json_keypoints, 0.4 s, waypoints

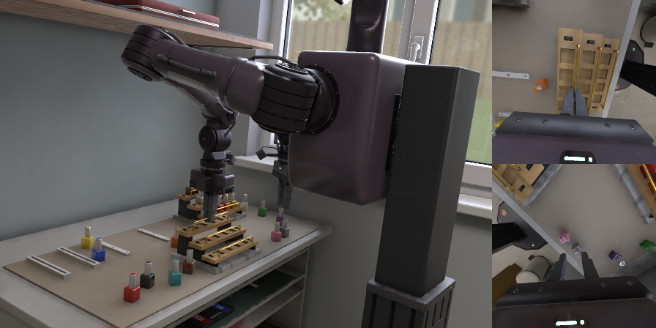R 387 -249 117, 0 0 -100, 87 -48 0, 29. L 422 27 110, 0 0 -100, -99 -14 0, 2. Base. Camera -401 857 470, 64 -75 -18, -74 -66 9
{"right": {"points": [386.3, -250.0, 237.4, 365.3, -237.6, 117.3, 408.1, -261.3, 117.4]}, "left": {"points": [422.4, 27.2, 229.7, 411.1, 25.3, 109.7, 432.9, 28.4, 109.7]}, "base": [0.0, 0.0, 0.000]}

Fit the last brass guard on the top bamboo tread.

{"right": {"points": [386.1, -249.8, 237.2, 365.1, -237.5, 117.2, 407.9, -261.2, 117.2]}, "left": {"points": [423.3, 29.4, 225.7, 412.0, 27.2, 105.9, 431.9, 30.0, 105.6]}, "base": [-0.3, 0.2, 0.000]}
